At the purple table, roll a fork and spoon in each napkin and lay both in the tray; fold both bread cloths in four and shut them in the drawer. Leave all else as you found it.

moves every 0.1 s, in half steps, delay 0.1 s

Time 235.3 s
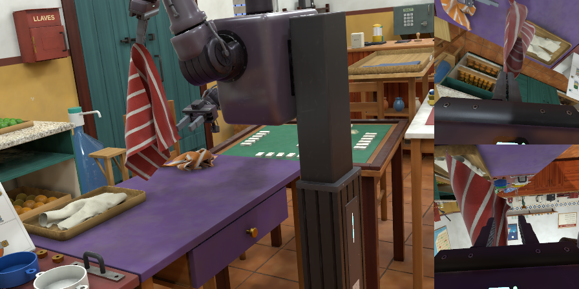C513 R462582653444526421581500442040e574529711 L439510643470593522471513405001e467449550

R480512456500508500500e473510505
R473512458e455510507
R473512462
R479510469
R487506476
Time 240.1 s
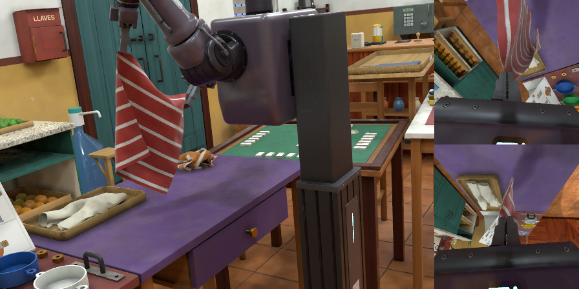C513 R467560658453577456579515441002e570511712 L428515618473593524527531409001e452460525

R504450501527504491500 L483516453510476489500
R502450501527504491500 L484518456509476488500
R501452498525504490500 L482520455508476490500
R498458493525504490500 L484526456508476490500
R495464485524504492500e448434479 L488534457509476488500
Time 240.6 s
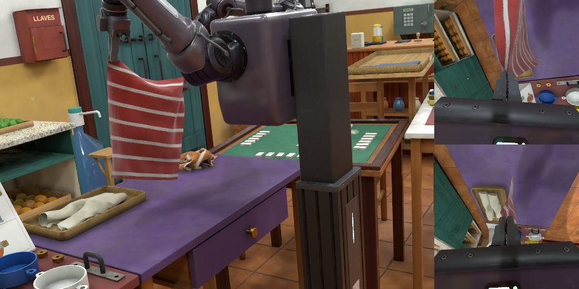C513 R467548659459588476579521442002e560500711 L424519607477594526548535420001e448468515

R492466482522506493500e456426469 L491540456507474488500
R491468484521506495500e461424460 L493542457507476488500e476552466
R493470485521506495500e465428455 L491540460508478490500
R493470485519506494500e469434452 L492538465506478489500
R494476487514504497500e477448458 L495528473503482491500
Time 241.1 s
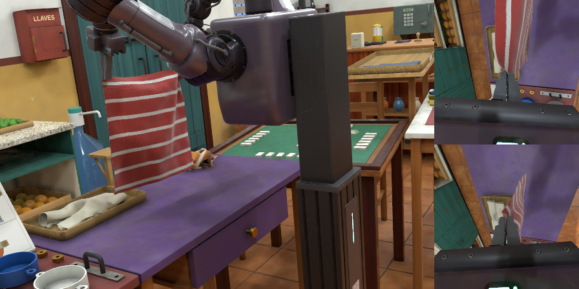C513 R465539655465594498578528443002e548480701 L420531596481594529569534436001e442481504

R496484494510502497500e488466470 L498518482502488494500
R502492501504500500500e493484485 L503508492
R504496501502500501500
hold
hold
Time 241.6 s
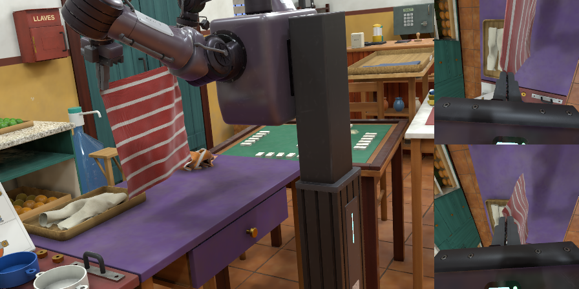C513 R463535653467594507577531444002e545471694 L419535591483594529577531444001e442487501

hold
R504500500
L504498501
hold
hold
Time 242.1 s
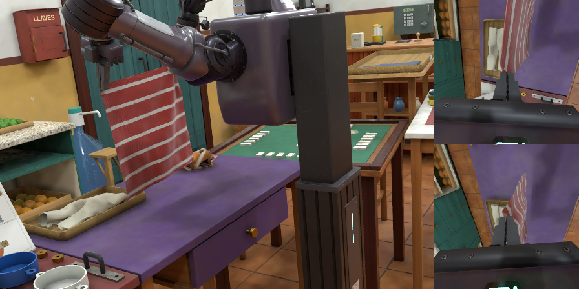C513 R463535653467594507577531444002e545471695 L419535592483594529576531444001e442487501

hold
L502498501
hold
hold
hold
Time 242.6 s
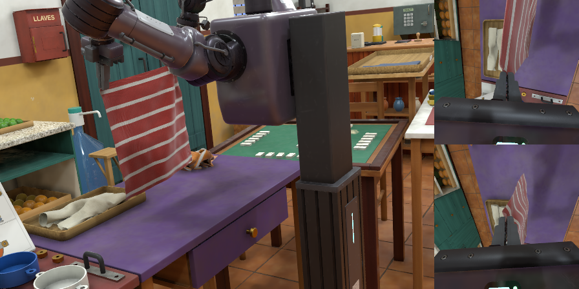C513 R463535653467594507577531444002e545471695 L419535592483594529576531444001e442487501

hold
hold
hold
hold
hold
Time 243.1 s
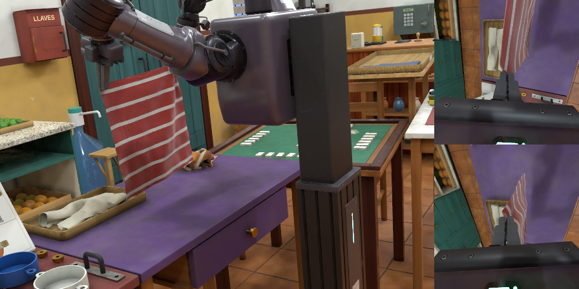C513 R463535653467594507577531444002e545471695 L419535592483594529576531444001e442487501

hold
hold
hold
hold
B497500500
B488500500
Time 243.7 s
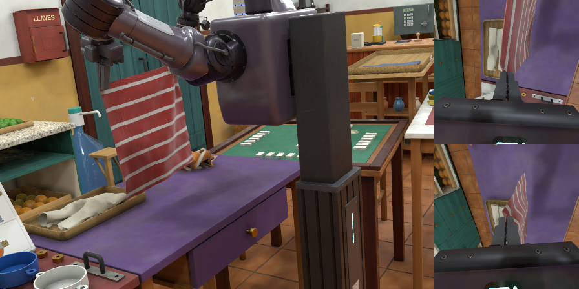C513 R463535653467594507577531444002e545471695 L419535592483594529576531444001e442487501

B475500499
L511494493502500501500 B462500499
B452500499
B445500499
B441500499
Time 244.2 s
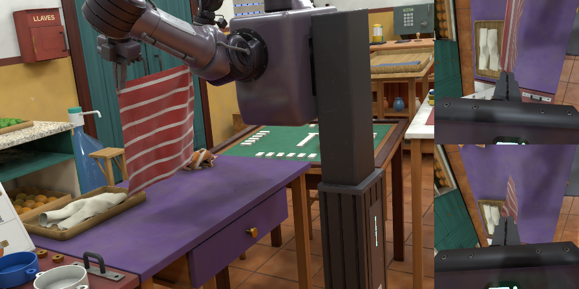C513 R482535640467594507577531444002e564471682 L437535579483594530576532443001e460487487

B439500499
B441500499
B446500499
B453500499
R499500502 B462500499
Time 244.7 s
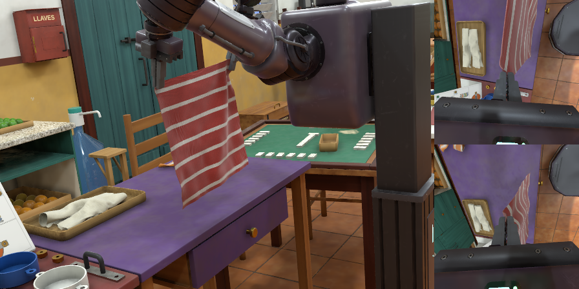C513 R508535622467594507577531444002e589471663 L463535561483594530576532443001e484487470

B473500499
B486500500
hold
hold
hold
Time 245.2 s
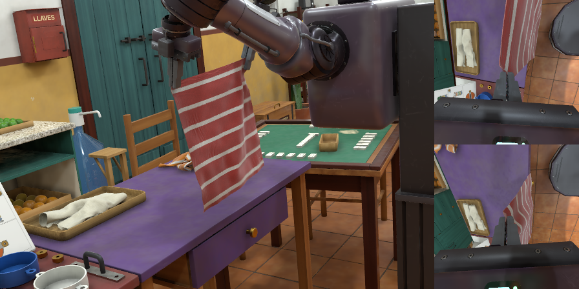C513 R513535618467594507577531444002e595471659 L468535557483594529576531443001e490487466

hold
hold
hold
hold
hold
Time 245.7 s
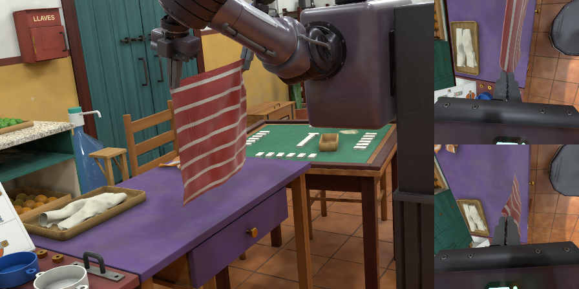C513 R514535618467594507577531444002e595471659 L469535557483594530576532443001e490487465

hold
hold
hold
hold
hold
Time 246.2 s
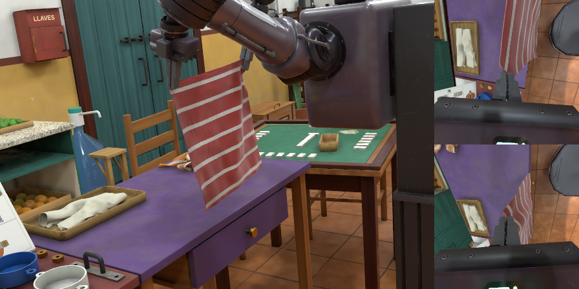C513 R513535618467594507577531444002e595471659 L468535557483594529576531443001e490487466

hold
hold
hold
hold
hold
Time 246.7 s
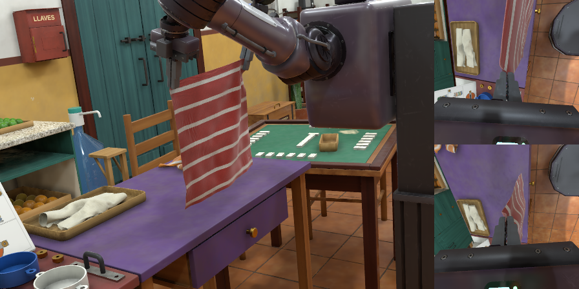C513 R513535618467594507577531444002e595471659 L468535557483594529576531443001e490487466

hold
hold
hold
hold
hold
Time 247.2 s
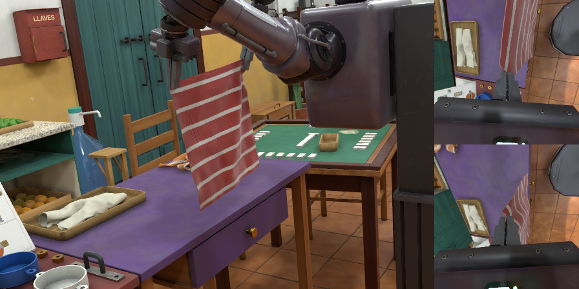C513 R513535618467594507577531444002e595471659 L468535557483594529576531443001e490487466

hold
hold
hold
hold
hold
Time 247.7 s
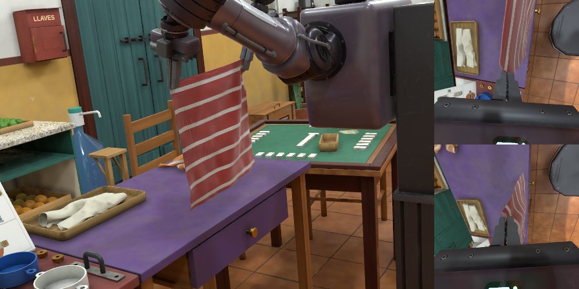C513 R513535618467594507577531444002e595471659 L468535557483594529576531443001e490487466

hold
hold
hold
hold
hold
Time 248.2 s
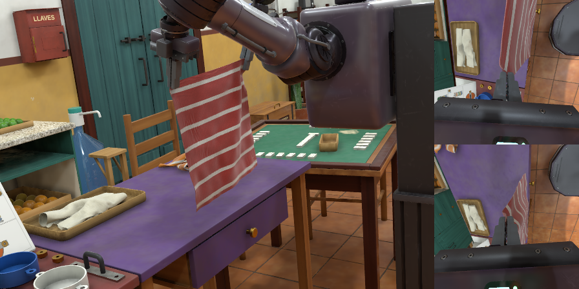C513 R513535618467594507577531444002e595471659 L468535557483594529576531443001e490487466

hold
hold
hold
hold
hold
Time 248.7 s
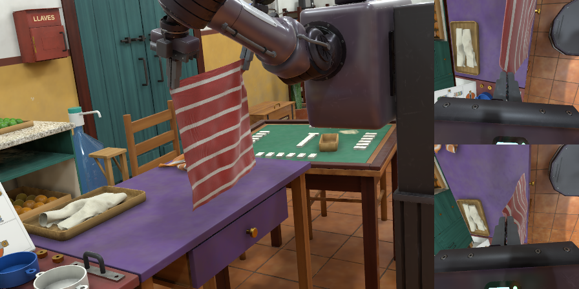C513 R513535618467594507577531444002e595471659 L468535557483594529576531443001e490487466

R507508498 L507506498
R510520497498500499500e503498499 L510516495498500499500
R513532494e505496498 L512528491499500497500
R515542493499500497500e499504502 L514538490499498496500e489526496
R516548491497500497500e491514507 L517544489498498495500e486530497
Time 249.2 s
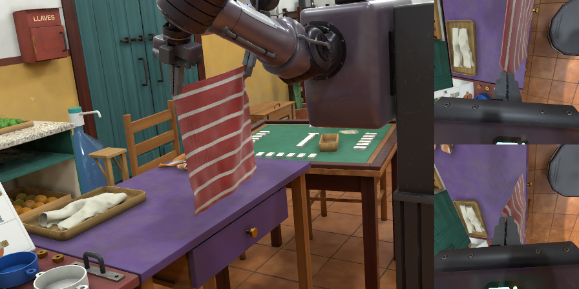C513 R515541617468595506577530443002e596471659 L470540556485595529576530443001e490489465

R516552491497500497500e487518512 L517544489497498497500e488526498
R518552492497500497500e485518512 L517544489497500497500
R518552492497498497500e485518512 L517546489497500497500
R515552495497498497500e483518511 L516548491497498497500e490526498
R510554495497500497500e480520510 L511548493497498497500e489524502
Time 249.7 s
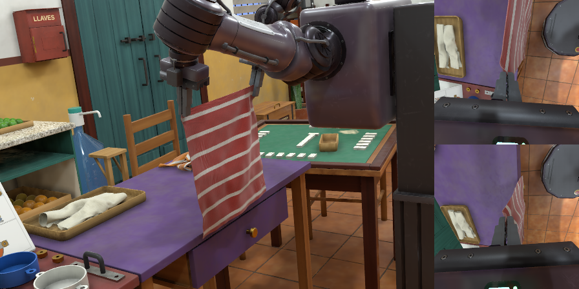C513 R519556615472596503578525443002e593475661 L474553553488596526578525443001e488497463

R504554499497500497500 L505550498498500495500
R501552503499500497500e474532514 L499552502498500495500
R492544510499500497500 L490544509
R481536517 L481534517498500499500
R470526523 L471526521
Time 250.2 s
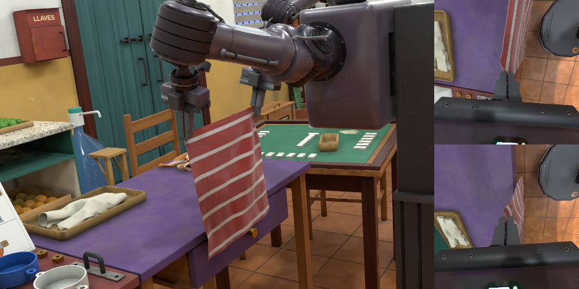C513 R518570616475597501579521442002e587482665 L473567554491597524579521443001e485502464

R464520529 L463520527
R461516531 L459516530
R459514530 L459514530
R459514530e480508497 L459514530
R461516533e477508494 L461516531
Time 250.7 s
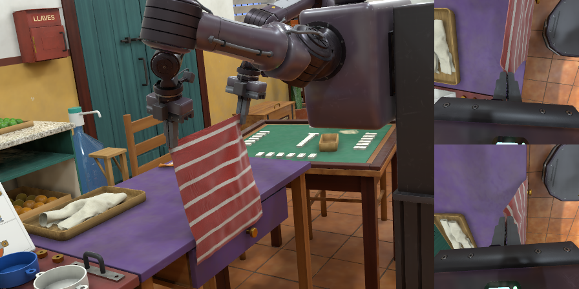C513 R506576624475597501579521442002e581486665 L461573562492597523579521442001e480498472

R461516531e478512496 L461516531e477496541
R461516531e478514496 L459514530e477502541
R459516530e476512496 L459514530e477506541
R459516530 L459514530e477510541
R461514531 L462516529
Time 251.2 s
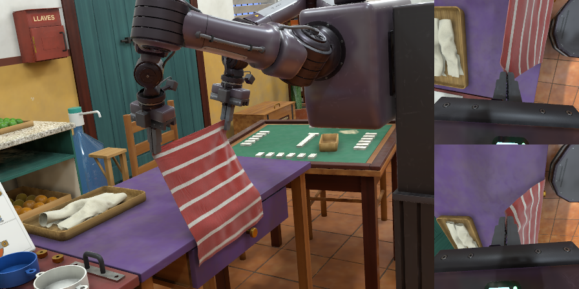C513 R493581633475597501579521442002e574490664 L448578571492597523579521442001e473497484

R461516531 L461516531
R461516531 L459514530
R461516531 L459514530
R459514530501500503500 L459516530501500503500
R459514530 L459514530
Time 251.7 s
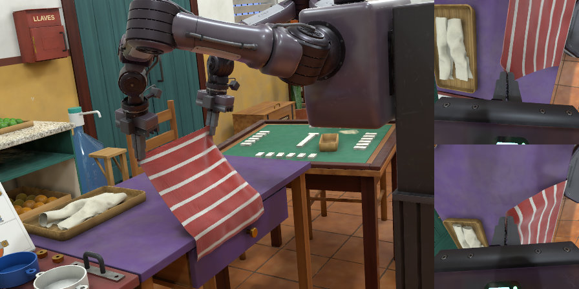C513 R483586641475597501579521442002e568493662 L437583579492597523579521442001e470498494

R461514531502500505500e471514485 L462512529503500503500
R465512528e474510484 L465512528502500505500
R474506520 L474508520
R484504515501500503500 L484504514501498503500
R494502506 L494500506
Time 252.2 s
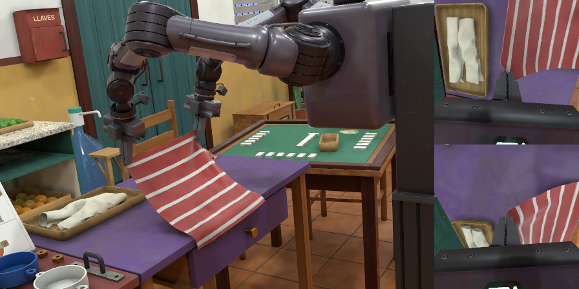C513 R472589649473596502579523443002e562496659 L427586587489596525578524443001e468499503

hold
hold
hold
hold
hold
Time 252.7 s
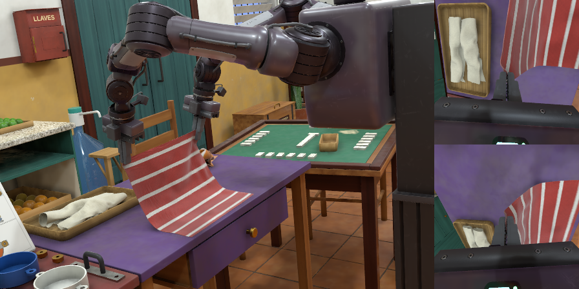C513 R472590649472596503578524443002e561497659 L427587587489596525579524443001e467500504

R503500503
R505500504 L504500501
hold
hold
hold
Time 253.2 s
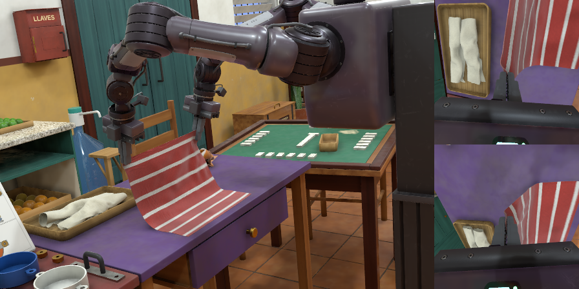C513 R472590649472596503579524443002e562497659 L427587587489596525579524443001e467500505

hold
hold
hold
R501506503502500501500 L503504499
R498516506504502501500 L502514501501500503500
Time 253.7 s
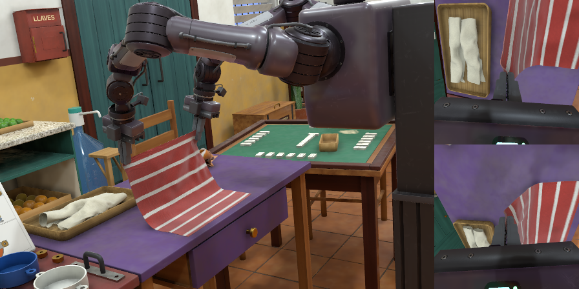C513 R472590649472596503578524443002e562497659 L427587587489596525579524443001e467500505

R494530511505502504500 L501526503502500505500
R491538512504500506500 L499534502502500507500
R494542511506500506500 L501538503502500507500
R499540508506500506500 L506538500504500508500
R509532499508500507500 L519530490507500511500
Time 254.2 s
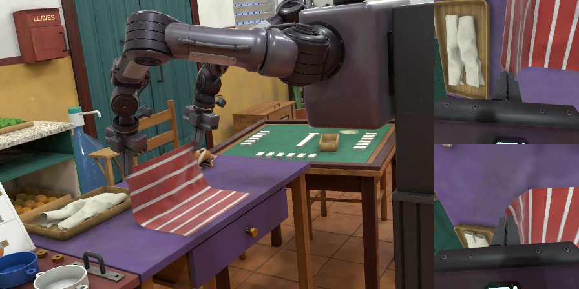C513 R470600652469595508577530444002e559502659 L426596588484595527577529443001e466503504

R524522487511502510500 L530522481508498513500
R533512480512502513500 L539514476507498515500e504520459
R537510479510500512500 L541512474507500515500e506526453
R539512480509500512500e520518520 L540514476506500513500e509522458
R537516479509500512500e517524519 L539518476507498511500e510514465
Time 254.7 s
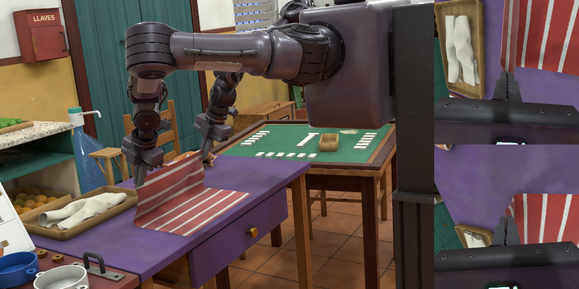C513 R476605648460590517573543447002e563504662 L435602582472590534573543446001e467509493

R537518479507500509500 L538518478507498511500e511514464
R536516477507502509500 L539518476507500511500e511524464
R536516477507502509500 L541520474505500510500e511536464
R538516478507500509500 L541520474505498510500e514530467
R537518479509500510500 L539520476507498511500
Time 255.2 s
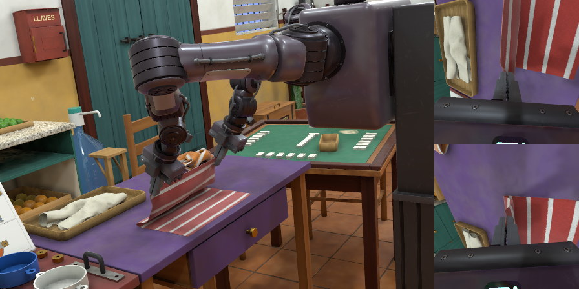C513 R487611641451584524568554450002e566508666 L447608575462584539568554450001e472517479

R535520481509500510500 L538520478507500511500
R533522480507500509500e499530504 L536524477505500510500e519530466
R532526482505502508500e504540508 L533530478505498508500
R532528482506502506500e497540503 L533534478505498508500
R530530483506502506500 L533534480504500508500
